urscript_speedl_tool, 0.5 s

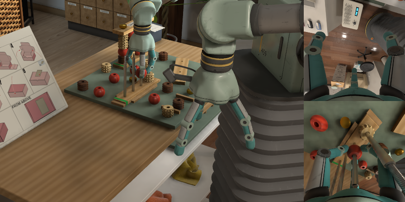R -14 739 1581, 0 100 0, 91 0 -42, 33, tips 0 -25 146, 21 13 145, -21 12 146. L 132 517 819, 0 100 0, -19 0 98, 142, tips 0 82 147, 71 -41 147, -71 -41 147. Base. Camera 826, 2 48 88, 100 -3 0

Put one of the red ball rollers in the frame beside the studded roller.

speedl(in_tool([0.001, 0.002, -0.005, 0.00, 0.00, 0.00]), a=5) # right
rq_move(220) # right
set_thumb([0.000, -0.025, 0.011]) # right
set_index([0.034, 0.022, 0.018]) # right
set_middle([-0.034, 0.020, 0.018]) # right
speedl(in_tool([0.000, 0.000, 0.000, 0.00, 0.00, 0.00]), a=5) # left
rq_move(0) # left
set_thumb([0.000, 0.000, 0.000]) # left
set_index([0.000, 0.000, 0.000]) # left
set_middle([0.000, 0.000, 0.000]) # left
set_base([0.000, 0.000, 0.000])
